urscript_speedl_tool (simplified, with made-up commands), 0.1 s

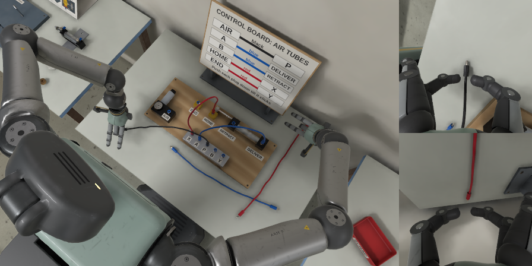R 444 1099 348, 14 90 41, -84 -12 54, 18, tips 0 -19 129, 23 102 129, 0 17 131, -23 103 129. L -348 1131 390, -16 98 -11, 21 15 97, 17, tips 0 18 129, 23 -95 135, 0 -16 131, -23 -95 135. Base. Camera 1182, -1 95 30, 100 1 0

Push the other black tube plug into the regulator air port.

right: speedl(in_tool([-0.044, 0.024, 0.113, 0.13, 0.05, 0.03]), a=5)
right: rq_move(218)
right: set_thumb([0.000, 0.000, 0.000])
right: set_index([0.000, 0.000, 0.000])
right: set_middle([0.000, 0.000, 0.000])
right: set_ring([0.000, 0.000, 0.000])
left: speedl(in_tool([0.000, 0.000, 0.000, 0.00, 0.00, 0.00]), a=5)
left: rq_move(221)
left: set_thumb([0.000, 0.000, 0.000])
left: set_index([0.000, 0.000, 0.000])
left: set_middle([0.000, 0.000, 0.000])
left: set_ring([0.000, 0.000, 0.000])
set_base([0.000, 0.000, 0.00])
